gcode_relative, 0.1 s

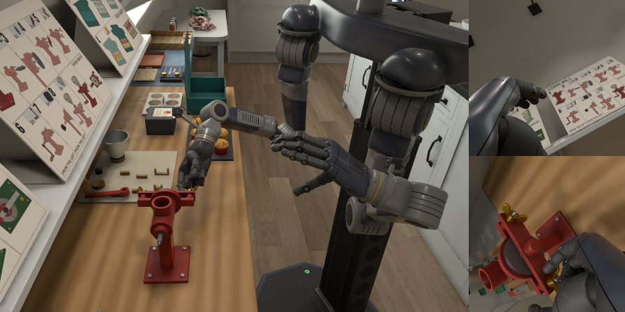R 468 -35 190, 33 94 0, 45 -16 -88, 28, tips 15 16 124, 16 75 126, 7 43 74, -10 40 66, -21 39 60. L 343 233 381, 71 -58 -40, -34 21 -92, 96, tips 15 12 123, 21 -106 124, 4 -106 125, -13 -107 122, -28 -104 102. Base. Camera 670 742 781, -33 -78 -54, -93 37 2

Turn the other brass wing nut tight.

T1 G91 G1 X-1.8 Y0.7 Z-3.5 A0.0 B0.0 C0.0 S29.4
T1 M100 (index) -0.2 1.5 0.1
